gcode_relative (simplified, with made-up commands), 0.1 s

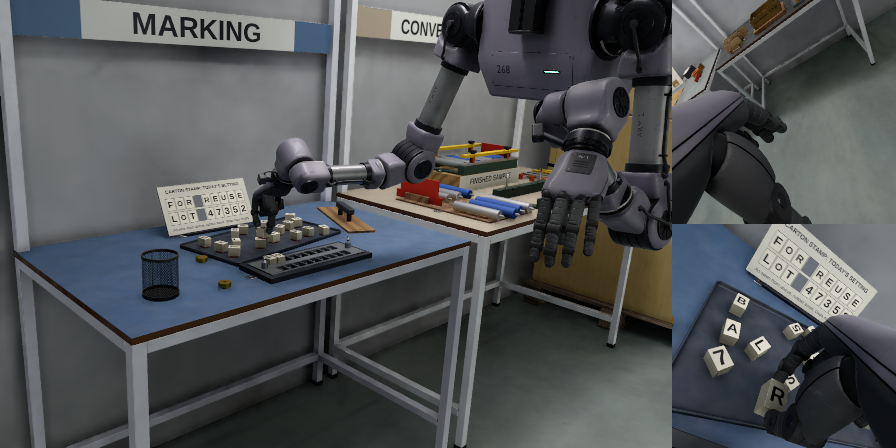R 416 -494 81, 0 0 -100, 6 -100 0, 12, tips 14 28 124, 22 66 125, 5 43 66, -12 41 57, -27 38 53. L 380 330 260, 0 0 -100, -91 -42 -1, 96, tips 15 12 123, 26 -105 124, 5 -106 125, -16 -106 122, -40 -102 103. Base. Camera 1109 854 501, -54 -80 -26, -83 55 5

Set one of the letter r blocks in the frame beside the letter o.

T1 G91 G1 X-7.1 Y19.7 Z-3.4 A-0.3 B0.3 C0.5 S0.0
